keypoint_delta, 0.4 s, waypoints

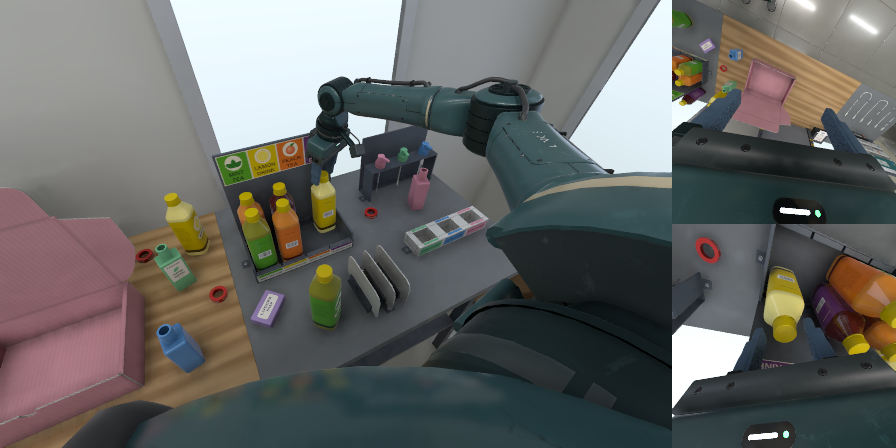R -34 425 592, -17 98 12, -55 0 -84, 52. L -480 -39 4, 0 100 0, -81 0 -59, 110. Base. Head -36 46. Camera 625, 0 72 70, 100 0 0

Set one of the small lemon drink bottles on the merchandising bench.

R500507500500499500500500500 L500500500
